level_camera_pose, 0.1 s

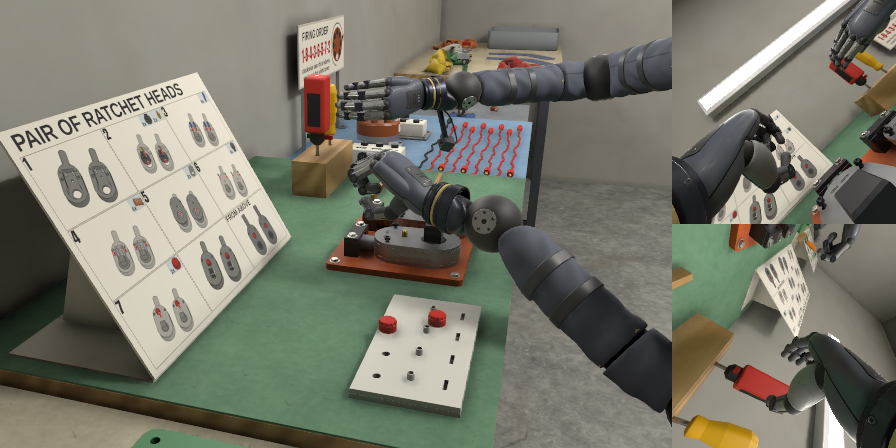R 26 249 1235, -95 6 31, -31 -3 -95, 66, tips 15 7 124, 21 87 125, 4 88 125, -12 88 122, -28 90 109. L 27 313 914, -75 49 44, 32 85 -42, 5, tips 18 -32 107, 18 -62 108, 7 -43 74, -10 -40 66, -21 -39 60. Base. Camera 422, 0 37 93, 100 0 0
R507562559405506531469497405066t500500500i500500500m500500500r500500500l500500500 L507578478425549544532585458005t500500500i500500500m500500500r500500500l500500500 B500500500

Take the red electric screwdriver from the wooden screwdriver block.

R505562563404501529471499404066 L510578476424548544534586462005
